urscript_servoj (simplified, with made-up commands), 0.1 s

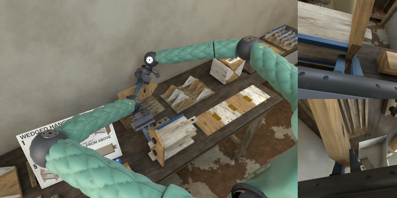R joints 86 27 -102 74 120 -52 -50, 928 -1 169, -2 58 -82, -99 9 9, 12. L joints 87 31 -115 96 -47 92 -126, 605 99 129, -82 -1 -58, 1 100 -3, 12. Torso joints 789. Base. Camera 97 416 1045, 59 -36 -72, -54 -84 -3
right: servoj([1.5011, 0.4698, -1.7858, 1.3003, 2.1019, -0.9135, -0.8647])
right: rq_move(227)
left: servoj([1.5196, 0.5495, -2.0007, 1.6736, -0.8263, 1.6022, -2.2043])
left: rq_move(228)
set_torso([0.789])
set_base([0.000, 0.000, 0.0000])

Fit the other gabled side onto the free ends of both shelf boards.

right: servoj([1.5783, 0.4965, -1.8512, 1.3516, 2.1128, -0.9905, -0.6813])
right: rq_move(255)
left: servoj([1.5196, 0.5526, -1.9973, 1.6735, -0.8202, 1.6021, -2.2148])
left: rq_move(255)
set_torso([0.786])
set_base([0.000, 0.000, 0.0001])
